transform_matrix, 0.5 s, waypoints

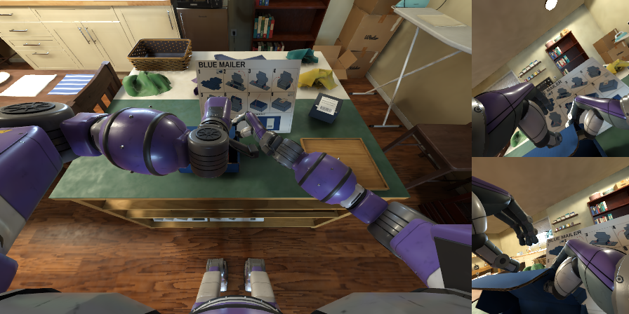R 490 24 171, 23 87 -43, 88 0 47, 1, tips 12 31 123, 20 46 124, 2 48 125, -12 51 119. L 447 32 242, 53 0 -85, -85 -1 -53, 46, tips 15 -16 124, 21 -77 126, 4 -77 125, -12 -78 122. Base. Head 0 57. Camera 101 0 578, 54 0 -84, 0 -100 0
right matrix: -0.412 0.880 0.235 0.490 0.494 0.000 0.870 0.024 0.766 0.474 -0.434 0.171; gripper: 0.001; thumb: 0.012 0.031 0.123; index: 0.020 0.046 0.124; middle: 0.002 0.048 0.125; ring: -0.012 0.051 0.119
left matrix: 0.004 -0.850 0.526 0.447 -1.000 -0.005 0.000 0.032 0.003 -0.526 -0.850 0.242; gripper: 0.046; thumb: 0.015 -0.016 0.124; index: 0.021 -0.077 0.126; middle: 0.004 -0.077 0.125; ring: -0.012 -0.078 0.122
base: 0.000 0.000 0.000
head: 0.000 0.999

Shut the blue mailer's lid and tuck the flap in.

right matrix: -0.463 0.854 0.239 0.491 0.490 0.022 0.871 0.019 0.738 0.520 -0.429 0.164; gripper: 0.004; thumb: 0.012 0.028 0.124; index: 0.020 0.049 0.125; middle: 0.002 0.050 0.125; ring: -0.012 0.054 0.119
left matrix: 0.013 -0.859 0.512 0.455 -1.000 -0.013 0.005 0.031 0.003 -0.512 -0.859 0.244; gripper: 0.064; thumb: 0.015 -0.007 0.124; index: 0.021 -0.087 0.126; middle: 0.004 -0.086 0.125; ring: -0.012 -0.087 0.122
